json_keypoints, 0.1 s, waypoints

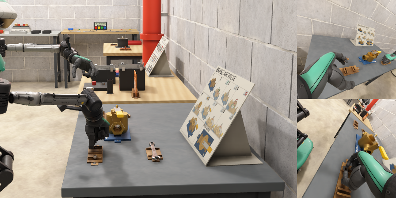R 436 -271 7, 1 0 -100, 31 95 0, 7, tips 18 31 106, 18 62 108, 7 44 70, -10 40 62, -21 39 56. L 479 310 172, -20 -78 -59, -97 25 1, 67, tips 15 -6 124, 23 -87 125, 6 -88 125, -10 -41 66, -21 -39 59. Base. Camera 197 -1937 534, 25 95 -20, 97 -25 0
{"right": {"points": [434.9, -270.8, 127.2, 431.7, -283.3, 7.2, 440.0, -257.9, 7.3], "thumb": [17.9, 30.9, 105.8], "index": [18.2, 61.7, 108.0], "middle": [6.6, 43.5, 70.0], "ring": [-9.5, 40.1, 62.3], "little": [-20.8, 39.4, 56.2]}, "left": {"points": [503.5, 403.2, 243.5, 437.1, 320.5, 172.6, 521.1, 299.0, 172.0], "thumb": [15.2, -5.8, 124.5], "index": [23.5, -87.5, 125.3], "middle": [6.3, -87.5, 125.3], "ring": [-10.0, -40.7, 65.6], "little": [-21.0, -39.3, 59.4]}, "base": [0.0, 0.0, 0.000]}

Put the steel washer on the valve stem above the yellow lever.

{"right": {"points": [438.7, -265.5, 160.8, 436.7, -274.8, 40.8, 442.9, -255.7, 40.8], "thumb": [17.9, 32.4, 104.7], "index": [18.7, 58.1, 106.2], "middle": [6.6, 43.5, 65.5], "ring": [-10.0, 40.6, 58.5], "little": [-21.0, 40.1, 53.1]}, "left": {"points": [502.8, 402.1, 244.0, 436.4, 319.8, 172.6, 520.3, 298.3, 171.9], "thumb": [15.4, -6.0, 124.5], "index": [23.5, -87.9, 125.4], "middle": [6.3, -87.9, 125.5], "ring": [-10.0, -40.6, 65.0], "little": [-21.4, -39.3, 58.8]}, "base": [0.5, 0.2, 0.001]}
